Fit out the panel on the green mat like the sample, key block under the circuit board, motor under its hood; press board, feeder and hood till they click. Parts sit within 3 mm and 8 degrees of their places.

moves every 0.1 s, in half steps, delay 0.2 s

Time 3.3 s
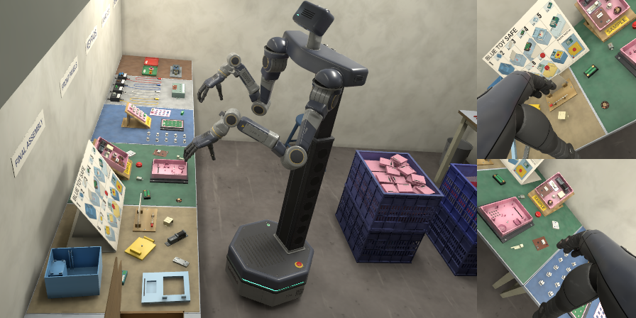C532 R493733763500600500410500457096t515488623i521606624m504606625r487607622l472604602e563742779 L487743634500600500600500509096t515512623i521394624m504394625r487393622l472396602e583721614

B528515478
B537520471
B544523465
B550526461
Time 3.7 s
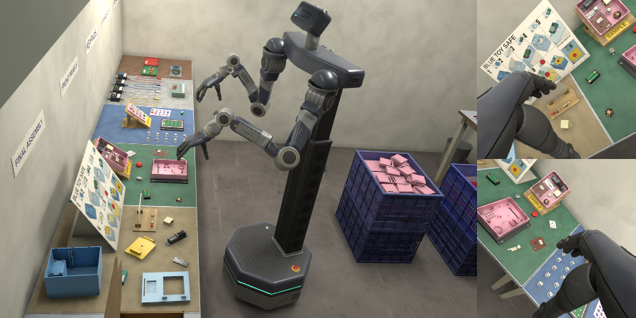C532 R490733761500600500408500462096t515488623i521606624m504606625r487607622l472604602e560741775 L478743632500600499600500504096t515512623i521394624m504394625r487393622l472396602e574721609

B553527458
B555528457
B554528457
B552527459
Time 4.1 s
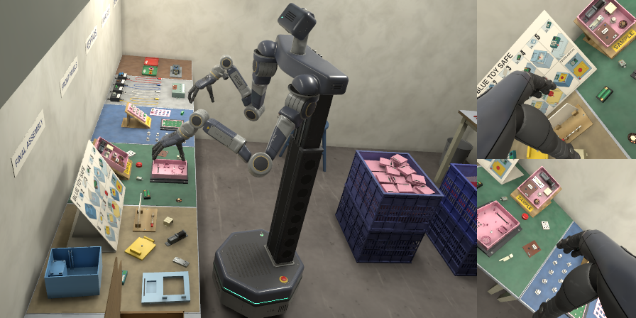C532 R480733755500600500404500473096t515488623i521606624m504606625r487607622l472604602e553741761 L452743628500600500600500492096t515512623i521394624m504394625r487393622l472396602e547721595

B547524462
B541521467
B534518473
B525514481
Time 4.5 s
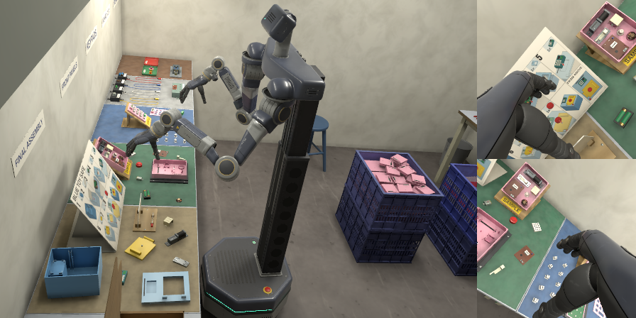C532 R469733750500600500401500485096t515488623i521606624m504606625r487607622l472604602e542742747 L426744628500600500598500480096t515512623i521394624m504394625r487393622l472396602e516721583

B515508488
hold
hold
hold
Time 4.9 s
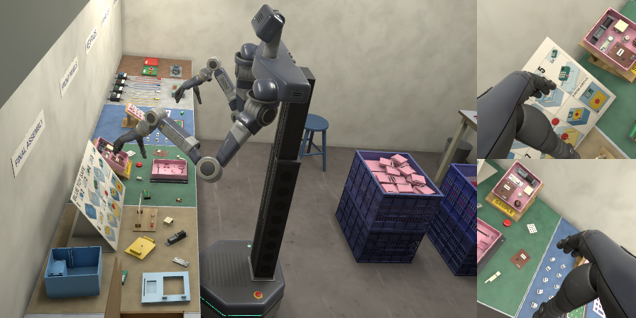C532 R465733749501600500400501491096t515488623i521606624m504606625r487607622l472604602e537742741 L415744629500600500597500474096t515512623i521394624m504394625r487393622l472396602e500721579

hold
hold
hold
hold
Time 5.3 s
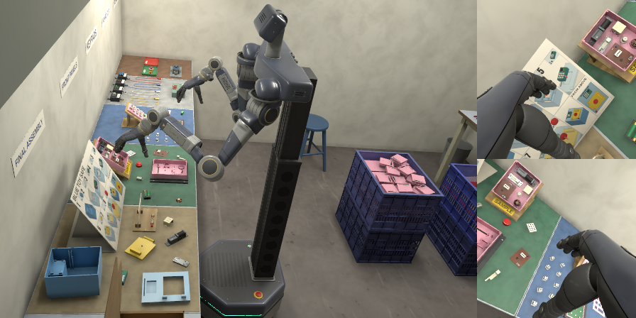C532 R466733750500600500400500491096t515488623i521606624m504606625r487607622l472604602e537742741 L416743630500600500597500475096t515512623i521394624m504394625r487393622l472396602e500721579

hold
hold
hold
R502500500 L502500500
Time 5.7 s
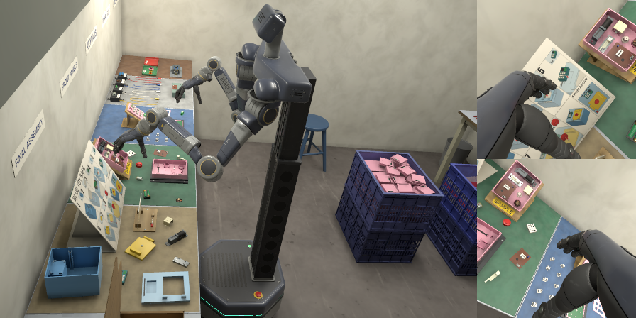C532 R465733750500600500400500491096t515488623i521606624m504606625r487607622l472604602e536742741 L416743630500600500597500475096t515512623i521394624m504394625r487393622l472396602e499721579

R500508498e500508502 L500508500e498508500
R500522498e500522502 L500522498e498522500
R502536500e500536500 L502534498e500536500
R504546500e501544492 L504544500e502544502
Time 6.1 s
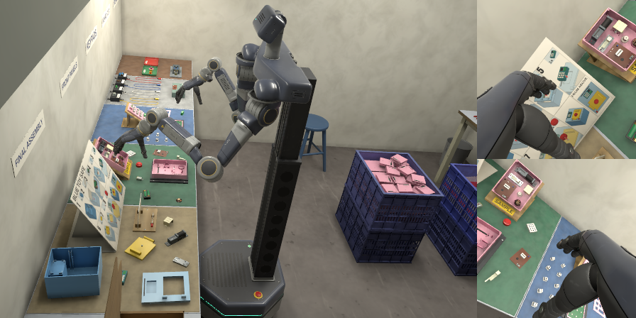C532 R465735750500600500400500491096t515488623i521606624m504606625r487607622l472604602e536742741 L416745630500600500597500475096t515512623i521394624m504394625r487393622l472396602e499721579

R504550498e501546486 L504550500e504546502
R502544498e501542494 L502546500e502542500
R502538500e500540502 L502540498e500538500
R502538500e498538504 L502536498e498538500
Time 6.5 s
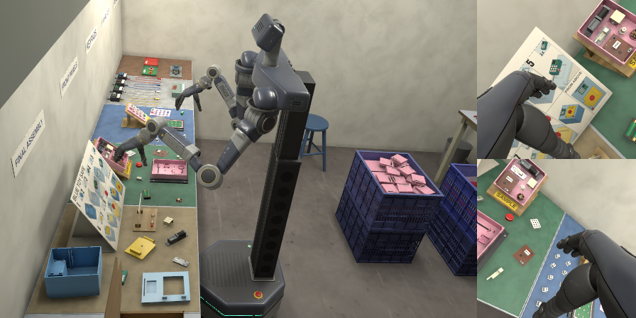C532 R465745749500600500400500491096t515488623i521606624m504606625r487607622l472604602e537751739 L416755630500600500597500475096t515512623i521394624m504394625r487393622l472396602e500730580

R502540500e500540502 L502540500e498540502
R502538498e500540504 L502538500e498540502
R502538498e498540502 L502538500e498540500
R502540500e498540502 L502538500e498540500
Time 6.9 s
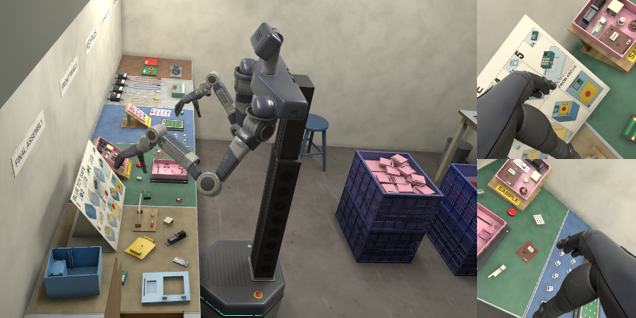C532 R465754750500600500400500491096t515488623i521606624m504606625r487607622l472604602e537760739 L416764630500600500597500475096t515512623i521394624m504394625r487393622l472396602e500739579

R502538500e499540506 L502536500e498538500
R502526500e496534520 L502528500e494534497
R504512498e496520520 L502512500e494520497
L502502498
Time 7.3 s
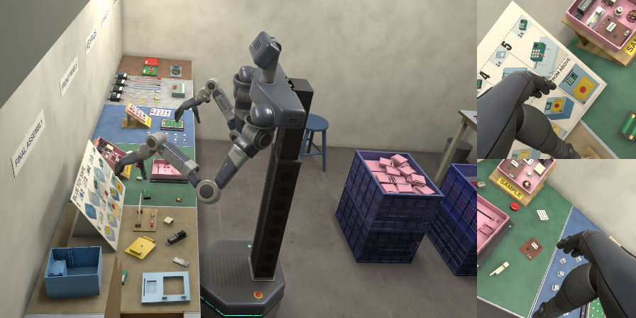C532 R465763750500600500400500491096t515488623i521606624m504606625r487607622l472604602e537769739 L416773630500600500597500475096t515512623i521394624m504394625r487393622l472396602e500748579

R502500500 L502498498
R502500500
hold
hold
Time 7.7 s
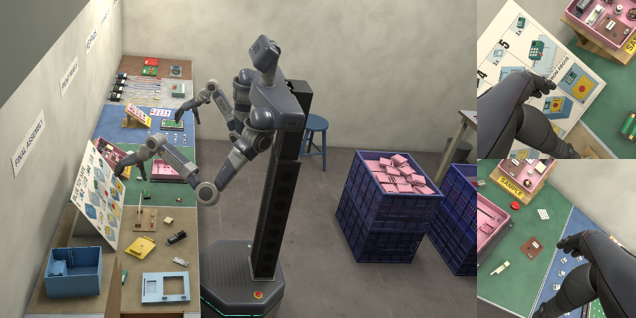C532 R465764750500600500400500491096t515488623i521606624m504606625r487607622l472604602e536772742 L416773630500600500597500475096t515512623i521394624m504394625r487393622l472396602e499751579

hold
Ri501500500r500487501l500497502
Ri502500500m501500500r500460494l502476507
Rm502500500r502439468l506444494
Ri502500500m502500500r503449451l507439465
Rr502475452l504461454
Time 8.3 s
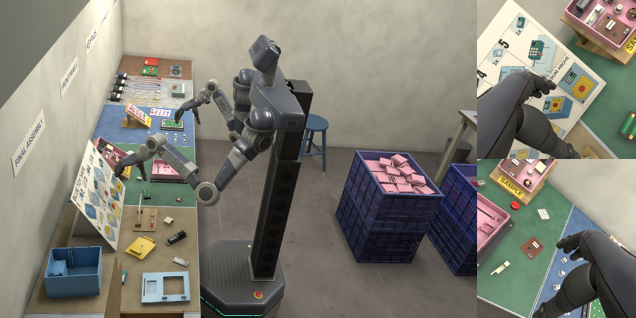C532 R465764750500600500400500491096t515488623i522605624m504606625r487590622l472598606e536772741 L416774630500600500597500475096t515512623i521394624m504394625r487393622l472396602e499751579

Rr501495473l502490464
Rl500501488
Rt501502501i497497501m498497500l501500497
Rt500502501i498494502m498483501
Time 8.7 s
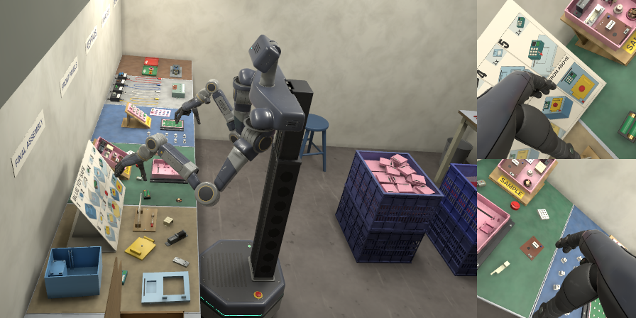C532 R465764750500600500400500491096t515488623i524605624m506606625r490540568l478538565e536772741 L416774630500600500597500475096t515512623i521394624m504394625r487393622l472396602e499751579

Ri498481504m498478501
Ri500478504m499482501
Ri500478502m499484500
Ri500482500m500485500
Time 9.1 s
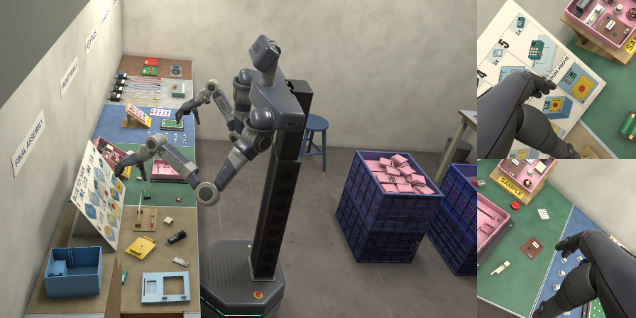C532 R465764750500600500400500491090t515489624i522598627m504592626r490540566l479538562e536772741 L416774630500600500597500475096t515512623i521394624m504394625r487393622l472396602e499751579

Ri500487499m500485500
Ri500490498m501485499
Ri499493498
Ri499493498
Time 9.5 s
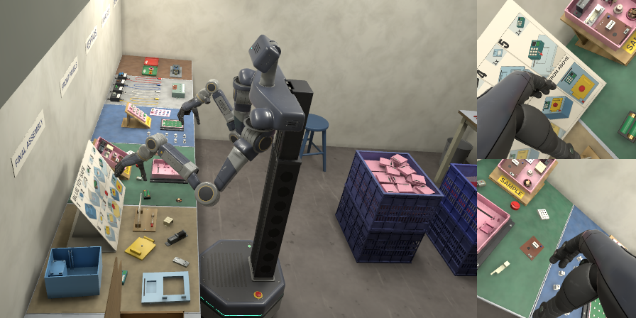C532 R465764750500600500400500491067t515490624i522572628m504572627r490540566l479538562e536772741 L416774630500600500597500475096t515512623i521394624m504394625r487393622l472396602e499751579

hold
Ri500497499
hold
hold
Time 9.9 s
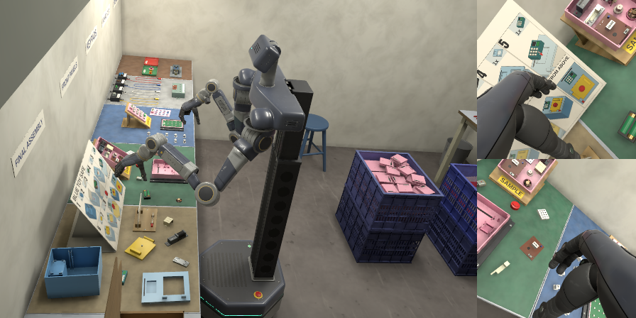C532 R465764750500600500400500491058t515490624i521563626m504562626r490540566l479538562e536772741 L416774630500600500597500475096t515512623i521394624m504394625r487393622l472396602e499751579

hold
hold
R504498498
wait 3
Lm500503500
Li498500500m500520498r500513502l500503502
Li496500500m500547483r501546492l502524507
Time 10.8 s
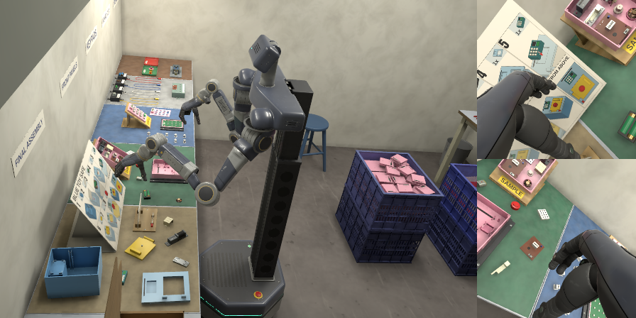C532 R466764749500600500400500491057t515490624i521562626m504562626r490540566l479538562e536772741 L416774630500600500597500475096t515512623i521394624m504394625r487393622l472396602e499751579

Li495500500m502556459r502561468l506556494
Lm502540454r502550450l507561465
Li498500500m502516467r501521456l504539454
Lr501505475l502510464
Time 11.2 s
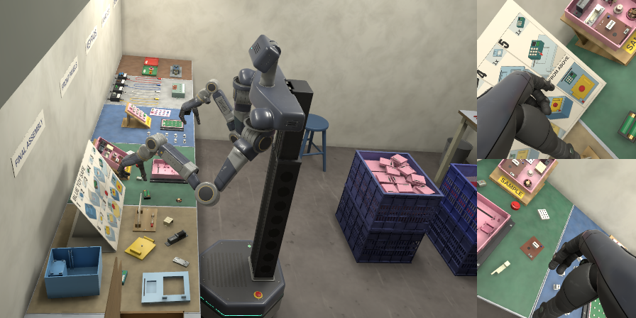C532 R466764749500600500400500491057t515490624i521562626m504562626r490540566l479538562e536772741 L416774630500600500597500475075t515512623i517395624m505449597r488449603l476438605e499751579

Lm500500496l500499488
Lt500499500i500502500r501500496l501499495
R478506494500492500500 L518500478500512500500t500490501i500510501m500500499
R445516483500482500500 L541502447500530500500t500487501i500512501
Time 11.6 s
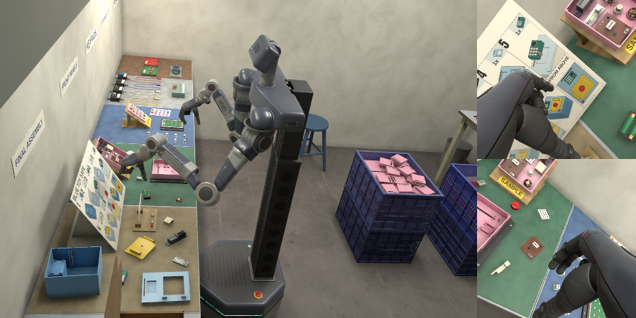C532 R466764749500600500400500491057t515490624i521562626m504562626r490540566l479538562e536772741 L416774630500600500597500475072t515512623i516395624m506456575r490460568l479461562e499751579

R416526472500472500500 L559506425500544500500t500485501i500515501l500500499
R401532467500466502500 L566508416500550500500t500487500i500514500
R393536466500462502500 L568510410500554500500t500487500i500513500
R389538466500462502500e433464552 L573510406500556498500t500487500i500512500
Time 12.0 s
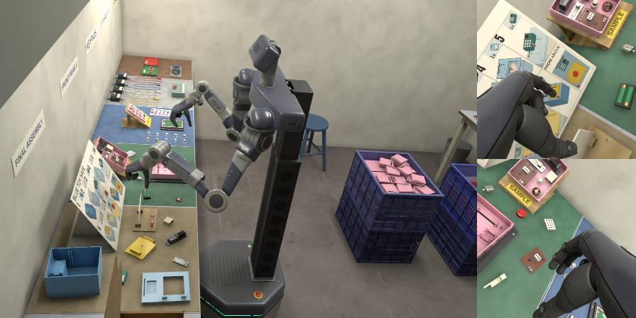C532 R452768745501600500403501475057t515490624i521562626m504562626r490540566l479538562e532770747 L425775618499600499588500452049t515498624i516410625m506456574r490460566l479461560e509754573

R387540466500462502500e426460546 L575512406500556498500t500488500i500512500
R389542466500462504500e417458531 L573514404500556498500t500490500i500505500
R391546466500462504500 L573516404500558498500t500498500i500504500
R393548466500462502500 L573516404500558498500t499498500i499502500
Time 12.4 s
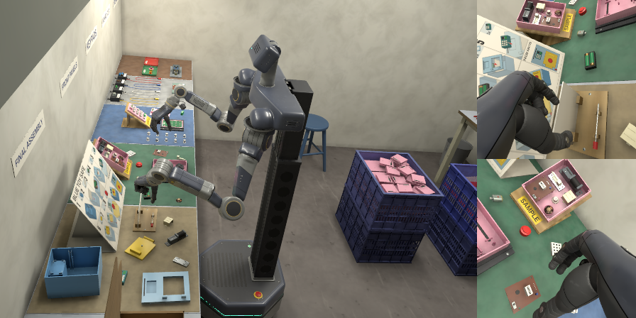C532 R427777738501600500414501448057t515490624i521562626m504562626r490540566l479538562e518762759 L440777598499600500561500421026t515482624i516426625m506456574r490460566l479461560e523755566

R397548467500464502500 L570518408500554498500t500500499e521474470
R404550471500468504500 L566520414500550498500t501487498i501513498m500500498r500500498l500499498e517472469
R418552475500472504500 L566522416500550498500t500497500i500503500m500499500r499500500l500500499e513468469
R432554480500478504500 L568526414498552498500t501487498i502513497m500500498r500500498l500500498e516450457
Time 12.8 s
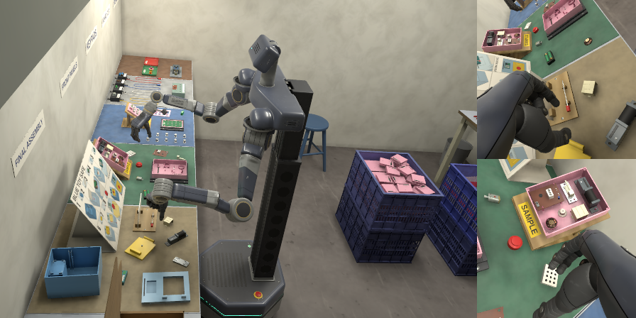C532 R404788731501600500432501427057t515490624i521562626m504562626r490540566l479538562e497751760 L455781578499600500524500403022t515479624i515428625m506457574r490460566l479461560e530751560

R451550486500484502500 L570534410498554500500t499505501i499494501m500500501r500500501l500500501e517428445
R477538492500492502500 L568544410500552500500e510434455
R494522497500496502500 L561550421500546500500e499450470
L547554442500536500500m500500501e491472485
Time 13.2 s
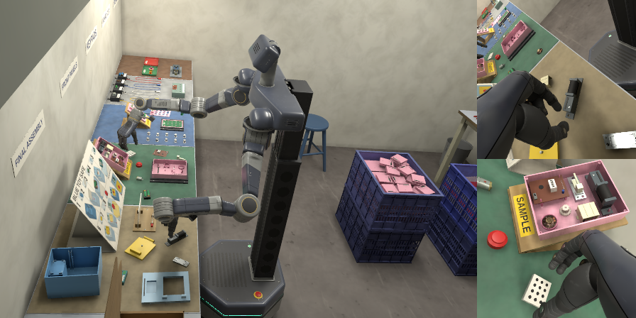C532 R391799727501600500444501417057t515490624i521562626m504562626r490540566l479538562e479742751 L470788558500600500484500401012t515472624i516435625m506456573r490460565l478461559e535741551

L529550464498524500500e486492497
L515538485498512500500
R502500500 L506522497
L502508500500502500500
